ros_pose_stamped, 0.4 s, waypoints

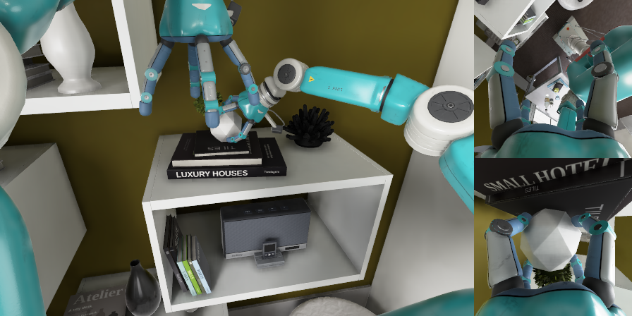R 641 17 456, 48 62 -62, -39 79 48, 80, tips 0 -49 123, 43 0 123, 0 45 123, -49 0 123. L 335 119 600, 0 0 -100, 0 -100 0, 126, tips 0 73 123, 73 0 123, 0 -73 123, -73 0 123. Camera -15 166 689, 87 -23 -44, -27 -96 -2
right_pose: {position: {x: 0.6410, y: 0.0173, z: 0.4558}, orientation: {x: -0.112, y: 0.894, z: 0.307, w: 0.306}}
right_gripper: {position: 0.0803}
right_thumb: {thumb_x: 0.0000, thumb_y: -0.0487, thumb_z: 0.1230}
right_index: {index_x: 0.0432, index_y: 0.0000, index_z: 0.1228}
right_middle: {middle_x: 0.0000, middle_y: 0.0450, middle_z: 0.1228}
right_ring: {ring_x: -0.0491, ring_y: 0.0000, ring_z: 0.1229}
left_pose: {position: {x: 0.3348, y: 0.1194, z: 0.5998}, orientation: {x: 1.000, y: 0.000, z: -0.001, w: 0.001}}
left_gripper: {position: 0.1261}
left_thumb: {thumb_x: 0.0000, thumb_y: 0.0727, thumb_z: 0.1231}
left_index: {index_x: 0.0728, index_y: 0.0000, index_z: 0.1231}
left_middle: {middle_x: 0.0000, middle_y: -0.0728, middle_z: 0.1231}
left_ring: {ring_x: -0.0728, ring_y: 0.0000, ring_z: 0.1231}

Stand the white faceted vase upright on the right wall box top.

right_pose: {position: {x: 0.6144, y: -0.0436, z: 0.4843}, orientation: {x: -0.140, y: 0.890, z: 0.316, w: 0.296}}
right_gripper: {position: 0.0653}
right_thumb: {thumb_x: 0.0000, thumb_y: -0.0247, thumb_z: 0.1190}
right_index: {index_x: 0.0095, index_y: 0.0000, index_z: 0.1124}
right_middle: {middle_x: 0.0000, middle_y: 0.0099, middle_z: 0.1127}
right_ring: {ring_x: -0.0129, ring_y: 0.0000, ring_z: 0.1143}
left_pose: {position: {x: 0.3344, y: 0.1183, z: 0.6000}, orientation: {x: 1.000, y: 0.000, z: 0.000, w: 0.000}}
